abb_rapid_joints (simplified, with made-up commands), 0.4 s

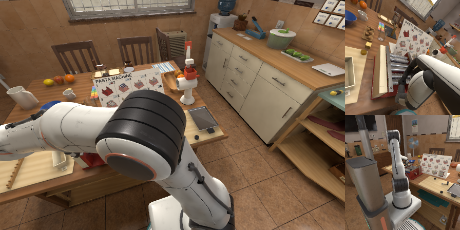R joints -59 19 97 -64 82 84, 467 406 159, 1 -1 -100, 85 -53 1, 10, tips 25 45 154, 25 87 156, 9 64 89, -14 61 80, -31 60 72. Torso joints 417. Base. Head -18 46. Camera 17 134 725, 66 -21 -72, -30 -95 0
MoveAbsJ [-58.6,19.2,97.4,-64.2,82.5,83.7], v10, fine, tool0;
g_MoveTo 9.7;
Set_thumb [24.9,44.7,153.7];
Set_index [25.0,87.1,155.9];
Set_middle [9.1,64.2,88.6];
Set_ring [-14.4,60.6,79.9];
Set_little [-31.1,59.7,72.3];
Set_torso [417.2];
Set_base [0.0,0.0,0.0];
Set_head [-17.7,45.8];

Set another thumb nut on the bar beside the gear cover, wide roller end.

MoveAbsJ [-60.6,20.1,96.1,-63.6,80.6,82.8], v80, fine, tool0;
g_MoveTo 0.0;
Set_thumb [25.6,52.1,151.0];
Set_index [26.5,79.7,152.7];
Set_middle [9.2,64.3,88.5];
Set_ring [-13.9,60.3,80.2];
Set_little [-30.3,58.8,72.6];
Set_base [0.0,-0.1,0.0];
Set_head [-17.6,45.9];
